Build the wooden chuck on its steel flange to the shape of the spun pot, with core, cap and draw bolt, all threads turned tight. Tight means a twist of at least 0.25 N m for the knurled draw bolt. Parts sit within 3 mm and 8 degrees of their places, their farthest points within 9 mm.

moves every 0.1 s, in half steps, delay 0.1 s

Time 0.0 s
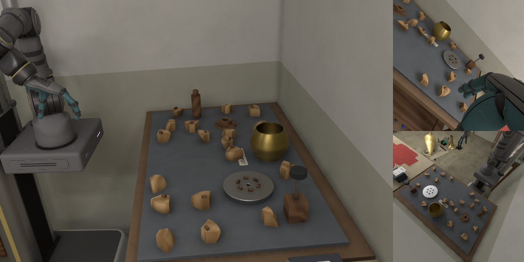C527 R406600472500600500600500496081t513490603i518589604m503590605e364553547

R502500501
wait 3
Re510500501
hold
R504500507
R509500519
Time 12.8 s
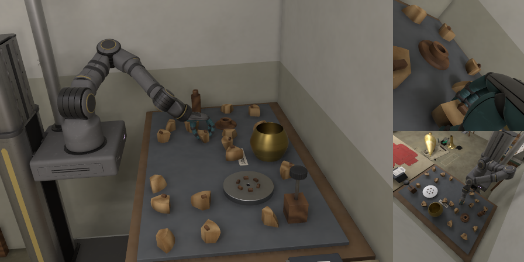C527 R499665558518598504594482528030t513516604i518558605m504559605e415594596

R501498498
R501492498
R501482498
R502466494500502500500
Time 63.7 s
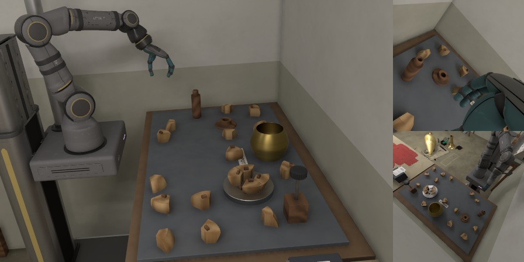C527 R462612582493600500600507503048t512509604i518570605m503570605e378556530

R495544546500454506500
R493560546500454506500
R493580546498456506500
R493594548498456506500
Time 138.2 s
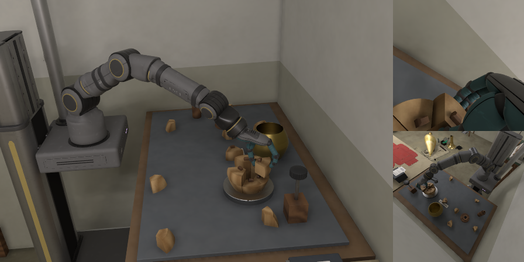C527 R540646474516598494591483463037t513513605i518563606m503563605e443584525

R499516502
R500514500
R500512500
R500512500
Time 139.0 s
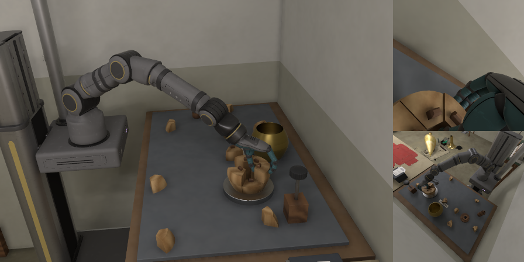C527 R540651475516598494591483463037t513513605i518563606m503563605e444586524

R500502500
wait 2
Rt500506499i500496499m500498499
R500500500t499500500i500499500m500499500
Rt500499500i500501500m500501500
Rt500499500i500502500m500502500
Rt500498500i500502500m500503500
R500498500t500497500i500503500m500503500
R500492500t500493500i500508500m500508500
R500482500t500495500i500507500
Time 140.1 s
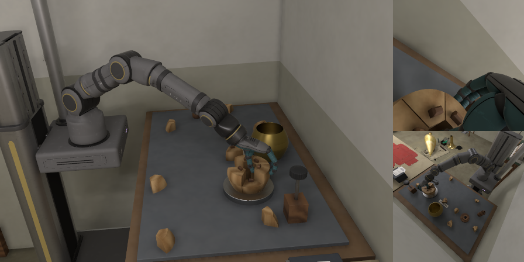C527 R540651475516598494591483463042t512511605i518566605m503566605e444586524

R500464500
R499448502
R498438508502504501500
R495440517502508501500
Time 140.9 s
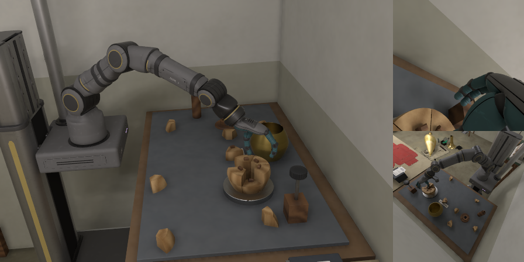C527 R539638479516599496588484456055t512506605i518573606m503573605e442579531

R473498580513544499500
R471500581513544498500
R472500584513544498500
R472500584511544497500
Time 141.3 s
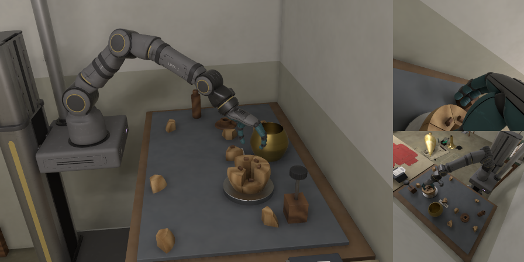C527 R534638492516599499575487435055t512506605i518573606m503573605e441573547

R471504585511546497500
R472510584512546495500
R471526585512546495500
R472542584510544493500
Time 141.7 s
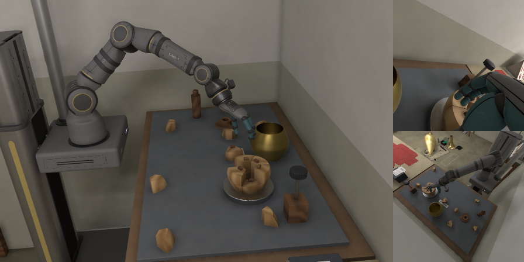C527 R529638506518598501555491417055t512506605i518573606m503573605e439573564

R474562578508542494500
R476574568508538494500
R483574551505530495500
R487568538505520497500
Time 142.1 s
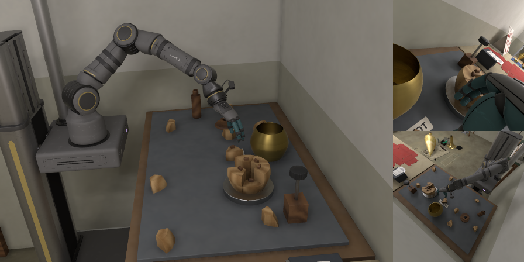C527 R525647520523597501532494406055t512506605i518573606m503573605e438579579

R492550521502512499500
R495536509
R499518502
hold
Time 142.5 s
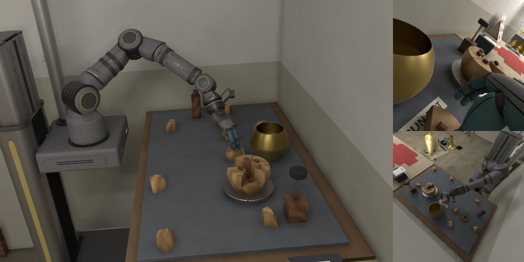C527 R523656525524597501523495403055t512506605i518573606m503573605e439585585

hold
hold
R501510498
R501520498
R501528498
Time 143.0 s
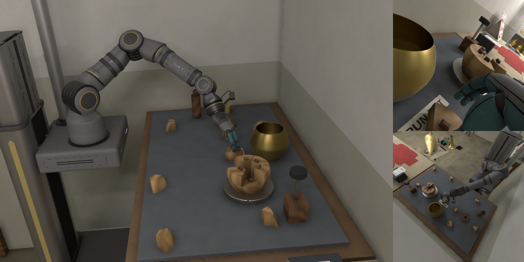C527 R523658525524597501523495403055t512506605i518573606m503573605e440585585

R501528498
R499524498
R499520498t500503500i500498500m501497500
R500516500t500505500i500496500m501495500
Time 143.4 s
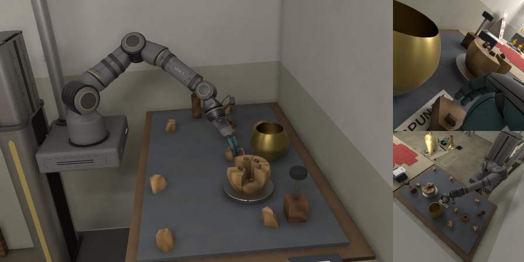C527 R523663525524597501523495403055t512506605i518573606m503573605e441587585

R500510500i500496500
R500506500t500504500i500496500m500495500
Rt500504500i500495500m500495500
Rt500504500i500495500m500495500
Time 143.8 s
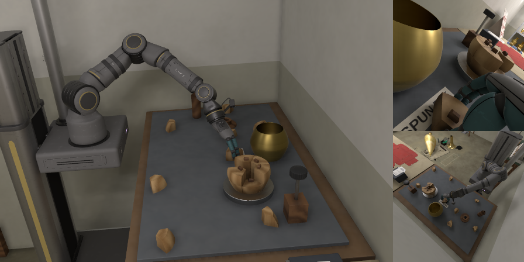C527 R523665525524597501523495403046t512510605i518569606m504568605e442588585

Rt500504500i500495500m500495500
Rt500499500i500497500m500499500
Rt500504499
Rt501509499i500496499m500498499
Rt501513499i500494499m500497499
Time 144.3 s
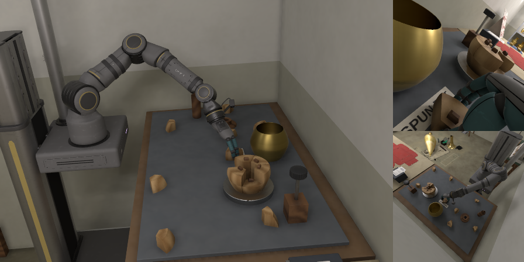C527 R523665525524597501523495403041t512511605i518564606m504564606e442588585

Rt501511499m500496499
Rt501512499i500492499m500495499
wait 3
R501492498
R501482498
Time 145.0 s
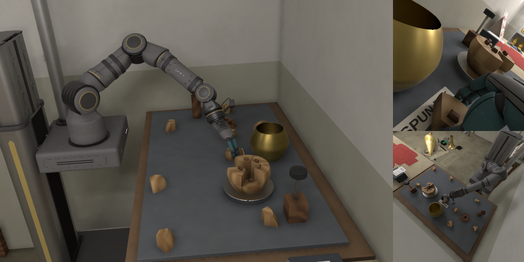C527 R523665525524597501523495403038t513513605i518564605m504564605e442588585

R502462492
R502444484
R505422466501502498500
R507408446
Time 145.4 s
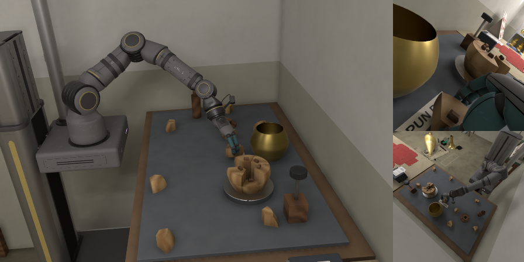C527 R524660524524597501523495403038t513513605i518564605m504564605e441586584

R510406422500504500500
R513414402500504500500
R516432386500506500500
R517448376500506500500
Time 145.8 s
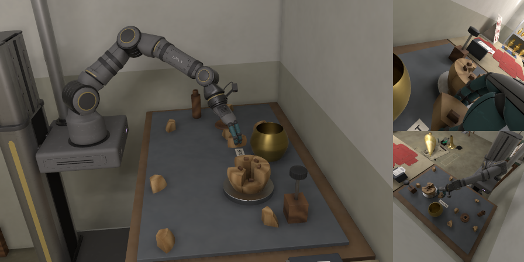C527 R525645513525597501521495402038t513513605i518564605m504564605e441580577

R516468369500506500500
R519482368500506500500
R518494370500506500500
R517498376498506499500
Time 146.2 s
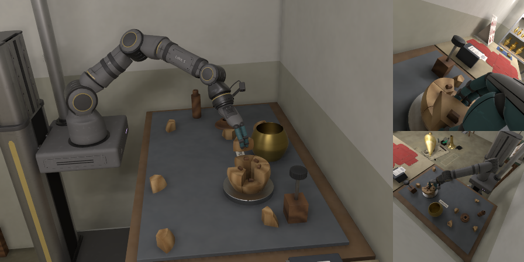C527 R528638492524597500518496402038t513513605i518564605m504564605e447581562

R515500390
R512500408501504498500
R508500434
R504500455501502498500
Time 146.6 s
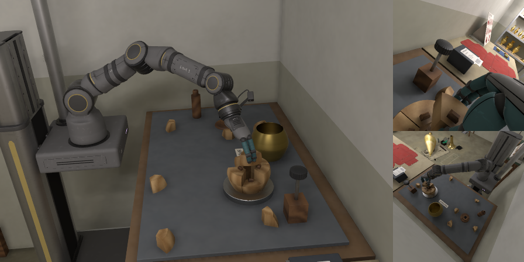C527 R531638472524597499515495401038t513513605i518564605m504564605e452587547

R504502478
R503504490
hold
hold
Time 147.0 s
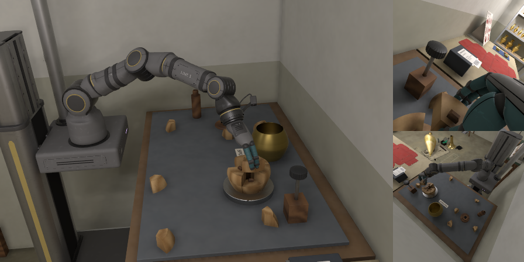C527 R531638466525597499514496401038t513513605i518564605m504564605e453590542

hold
R500508500501500498500
R500518500
R499528502
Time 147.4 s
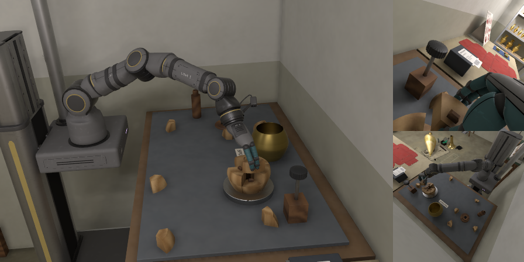C527 R531639466525597499514496401038t513513605i518564605m504564605e453590542

R498530506
R498530508
R500528508
R498526506
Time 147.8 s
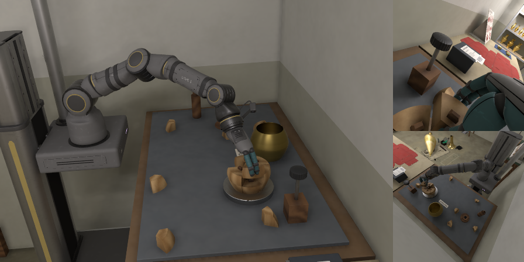C527 R531644467525597499514496401038t513513605i518564605m504564605e453591543

R501522504
R499518502
R500516500
R500512500
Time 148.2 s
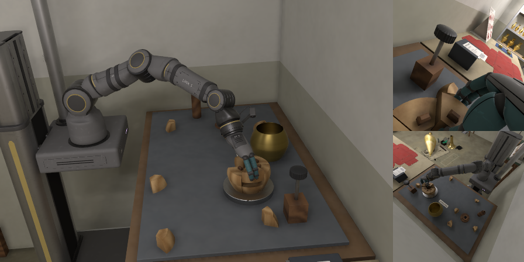C527 R531648468525597499514496401038t513513605i518564605m504564605e454592544

R500512500
R500512500
R500512500
R500512500
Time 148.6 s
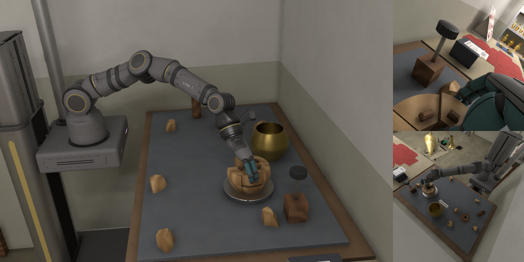C527 R531651468525597499514496401038t513513605i518564605m504564605e454593544

R500510500
hold
hold
hold
Rt500506499i499496499m500498499
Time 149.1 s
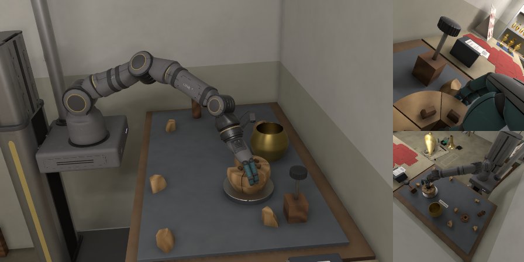C527 R531652468525597499514496401039t513512605i518564605m504564605e455594544

R500500500t499500500i500499500m500499500
Rt500499500i500501500m500501500
Rt500499500i500502500m500502500
Rt500498500i500502500m500503500
R500498500t500497500i500503500m500503500
R500492500t500493500i500507500m500508500
R500482500t500495500
R500462500m500505500
